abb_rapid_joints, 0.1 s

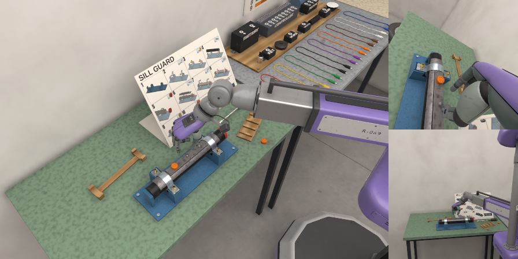R joints -28 92 122 20 -59 -37, 636 382 139, 3 0 -100, 52 85 2, 13, tips 15 26 121, 16 70 123, 6 36 86, -9 32 78, -18 32 70. Torso joints 668. Base. Camera 199 811 929, 45 -48 -75, -75 -66 -2
MoveAbsJ [-27.6,92.0,121.5,20.1,-59.1,-36.7], vmax, fine, tool0;
g_MoveTo 12.6;
Set_thumb [15.2,25.7,121.4];
Set_index [15.5,70.5,122.8];
Set_middle [5.9,36.2,86.4];
Set_ring [-8.6,31.6,77.9];
Set_little [-18.3,32.2,70.2];
Set_torso [668.1];
Set_base [0.0,0.0,0.0];

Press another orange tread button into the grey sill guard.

MoveAbsJ [-22.2,91.5,91.5,27.5,-63.7,-52.9], vmax, fine, tool0;
g_MoveTo 0.0;
Set_thumb [15.7,31.0,120.4];
Set_index [16.1,65.1,121.8];
Set_middle [6.5,35.1,84.7];
Set_ring [-8.5,30.6,75.8];
Set_little [-17.2,31.7,68.5];
Set_base [0.1,0.0,0.0];
